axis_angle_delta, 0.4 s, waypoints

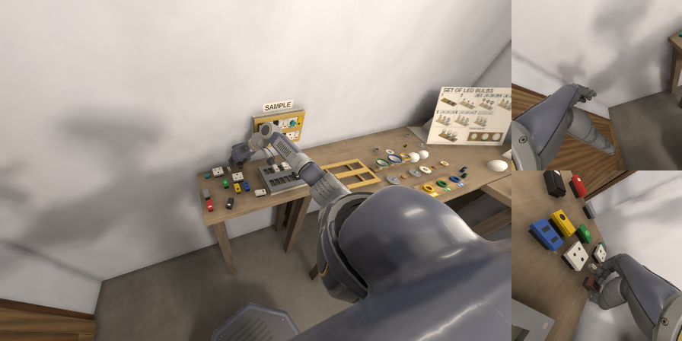R 639 -326 40, 44 -11 -89, 24 97 0, 17, tips 15 31 124, 24 62 125, 6 63 125, -10 41 58, -22 41 53. L 390 321 314, 0 0 -100, -100 0 0, 96, tips 15 12 123, 21 -106 124, 4 -106 125, -13 -107 122, -28 -104 102. Base. Head -35 45. Camera 101 -46 586, 58 -40 -70, -57 -82 0

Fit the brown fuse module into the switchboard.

right position: -2.5 -1.5 4.0; rotation: -0.98 -0.21 0.00 1.9; gripper: 0.2; thumb: 0.2 1.7 -0.6; index: -0.2 -1.0 -0.3; middle: 0.0 -0.8 -0.3; ring: -0.1 0.1 -0.2; little: 0.0 0.1 -0.2
left position: 0.0 0.0 0.0
base: 0.0 0.0 0.0
